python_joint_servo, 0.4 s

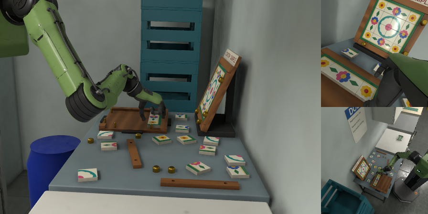R joints -15 41 121 -77 81, 426 -381 891, 26 4 -97, 56 -82 12, 41, tips 15 8 124, 15 85 126, 7 43 74, -10 41 66. Torso joints 753. Base. Camera -639 -997 1283, 84 46 -27, 49 -87 3
arm.servo_j([-0.256, 0.709, 2.118, -1.339, 1.407])
arm.gripper.move(0.041)
arm.move_thumb(0.015, 0.008, 0.124)
arm.move_index(0.015, 0.085, 0.126)
arm.move_middle(0.007, 0.043, 0.074)
arm.move_ring(-0.010, 0.041, 0.066)
torso.move(0.753)
base.move(0.000, 0.000, 0.000)

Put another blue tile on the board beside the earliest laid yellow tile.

arm.servo_j([-0.246, 0.717, 2.130, -1.372, 1.421])
arm.move_index(0.015, 0.085, 0.125)
arm.move_middle(0.007, 0.043, 0.075)
